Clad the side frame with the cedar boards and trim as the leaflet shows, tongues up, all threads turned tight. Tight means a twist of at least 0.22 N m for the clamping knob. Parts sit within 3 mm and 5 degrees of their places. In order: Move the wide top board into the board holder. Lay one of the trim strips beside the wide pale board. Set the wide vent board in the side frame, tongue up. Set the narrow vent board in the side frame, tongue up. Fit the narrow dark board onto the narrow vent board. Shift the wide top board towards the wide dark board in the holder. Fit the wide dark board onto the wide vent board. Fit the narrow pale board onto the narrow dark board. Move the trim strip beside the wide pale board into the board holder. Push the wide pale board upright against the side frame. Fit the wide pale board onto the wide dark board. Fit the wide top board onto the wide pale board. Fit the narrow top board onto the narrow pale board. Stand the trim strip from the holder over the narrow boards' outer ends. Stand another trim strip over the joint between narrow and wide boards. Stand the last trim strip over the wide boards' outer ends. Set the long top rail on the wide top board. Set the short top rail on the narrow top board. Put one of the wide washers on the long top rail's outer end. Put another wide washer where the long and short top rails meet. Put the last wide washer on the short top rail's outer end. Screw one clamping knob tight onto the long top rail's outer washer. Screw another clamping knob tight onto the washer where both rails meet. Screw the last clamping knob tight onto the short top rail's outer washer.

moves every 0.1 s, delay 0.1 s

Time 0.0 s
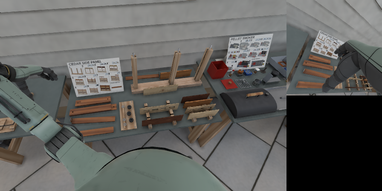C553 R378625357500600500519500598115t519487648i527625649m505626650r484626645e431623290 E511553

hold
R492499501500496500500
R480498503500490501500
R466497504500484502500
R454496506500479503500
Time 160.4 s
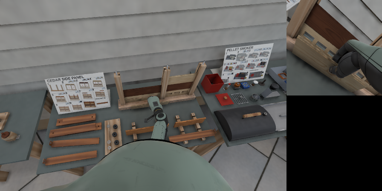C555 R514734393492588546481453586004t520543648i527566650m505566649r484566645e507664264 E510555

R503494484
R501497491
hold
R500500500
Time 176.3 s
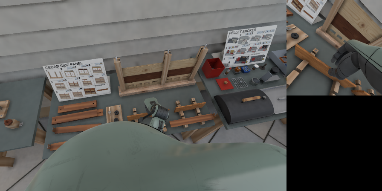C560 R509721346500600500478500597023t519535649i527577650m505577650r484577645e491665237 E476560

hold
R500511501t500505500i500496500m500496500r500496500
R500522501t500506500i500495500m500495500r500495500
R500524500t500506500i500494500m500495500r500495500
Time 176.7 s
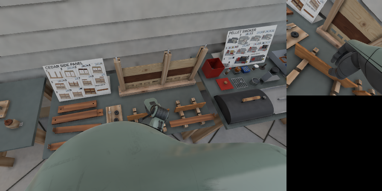C560 R509725346500600499478501597016t519539649i527574650m505574650r484574645e491665237 E476560

R500520499t500505500i500494500m500495500r500495500
R500512499t500505500i500494500m500495500r500495500
R500504500500500501500t500505500i500494500m500495500r500495500
Rt500500499i500499500m500494500r500495500
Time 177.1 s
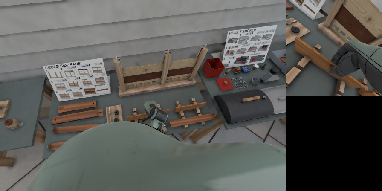C560 R509731346499600500477500597006t519543649i527568651m505568650r484568646e492665238 E476560

R500500500500500500500t500500499m500494499r500495500
Rt500506498i500495498m500499499r500494500
Rt501512497i500493498
Rt501515496i500493498r500498499
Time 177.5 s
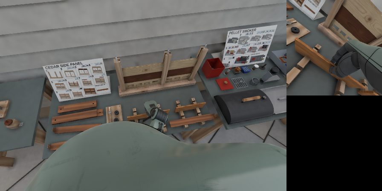C560 R509731346499600500477500597005t519542649i527566650m505566650r484563646e492665238 E476560

Rm501499499r500497499
Rr501496498
Rt501512497m500498499
R500498500
R500488500
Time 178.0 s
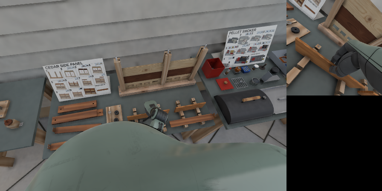C560 R509731346499600500477500597004t519543649i528566650m505566650r484564646e492665238 E476560

R500474501
R500460506
R498452512
R497451520i499491497r500498499
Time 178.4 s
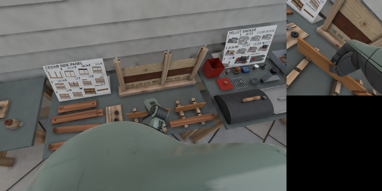C560 R509721347500600500477500597004t520544649i528567651m505566649r484563646e492665238 E476560

R497453527500499501500
R496455530
R495455530
R496455530499499500500
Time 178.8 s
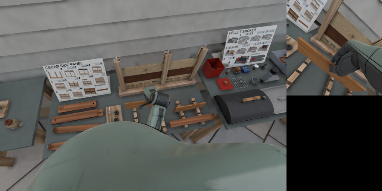C560 R507700358499600500477500597004t520544649i527567651m505566649r484563646e496665250 E476560

R496455531
R496456531500499500500
R495457531
R495456531
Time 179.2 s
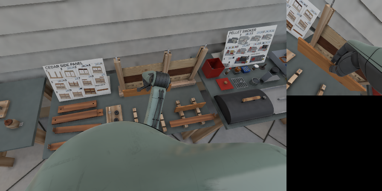C560 R506680371499600499475500597004t520544649i527567651m505566649r484563646e500662269 E476560

R495456531500499500500
R495456531
R496456531t500512496m501500500
R496456530501499500500
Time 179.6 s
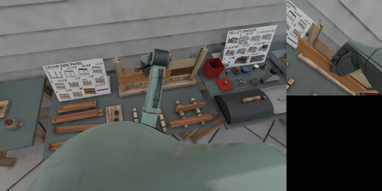C560 R504661385499600499474501597004t520544649i527567651m505566649r484563646e503654289 E476560

R495456530
R495457532
R495458533
R494463534500499500500
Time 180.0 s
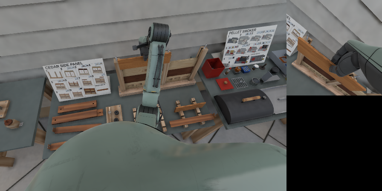C560 R501640401499600499474500596004t520544649i527567651m506566650r484563646e505638312 E476560

R494471533
R496492523
R498510512
R499512503
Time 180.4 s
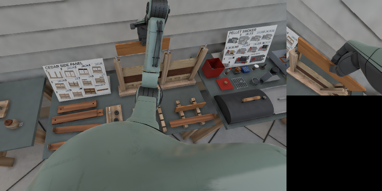C560 R499632412499600499473501596004t520544649i527567651m506566650r484563646e504630320 E476560

R500504500
hold
hold
R500503500
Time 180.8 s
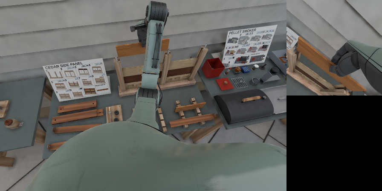C560 R499634413499600499473500596004t520544649i527567651m506566650r484563646e504631320 E476560

R500505501499499499500
R500507501
R500508501499499499500
R500511500499499500500
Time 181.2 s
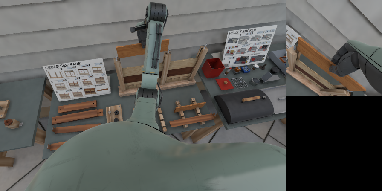C560 R499636413500600498472502596004t520544649i527567651m506566650r484563646e504631320 E476560

R499511499
R498508499
R497503499
R498502499500500501500
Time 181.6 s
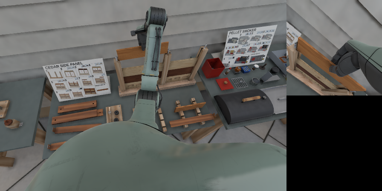C560 R499640413500600497471502596004t520544649i527567651m506566650r484563646e503633318 E476560

R500504500499500502500
R502505501499500502500
R502506501500500502500
R502510500t499511496i500490496m499500500r501497499
